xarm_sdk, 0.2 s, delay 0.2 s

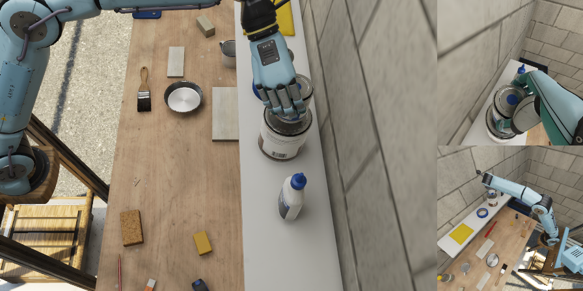R 871 -49 627, 44 0 -90, 3 -100 2, 64, tips 14 8 125, 21 86 125, 4 88 125, -13 83 121, -27 83 109. Camera 710 -530 1263, 1 49 -87, 100 -1 1
arm.set_servo_cartesian([871.5, -48.9, 627.1, 178.7, -26.2, 2.4])
arm.set_gripper_position(563)
arm.move_thumb(14.3, 8.0, 124.8)
arm.move_index(21.0, 85.6, 125.4)
arm.move_middle(3.8, 87.7, 125.5)
arm.move_ring(-12.6, 82.9, 121.2)
arm.move_little(-27.5, 82.8, 109.5)

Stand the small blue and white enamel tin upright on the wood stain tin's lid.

arm.set_servo_cartesian([871.2, -49.0, 614.5, 179.4, -25.9, 2.1])
arm.set_gripper_position(430)
arm.move_thumb(15.9, 39.2, 119.9)
arm.move_index(20.4, 66.2, 123.4)
arm.move_middle(4.2, 77.3, 124.4)
arm.move_ring(-12.2, 79.0, 120.8)
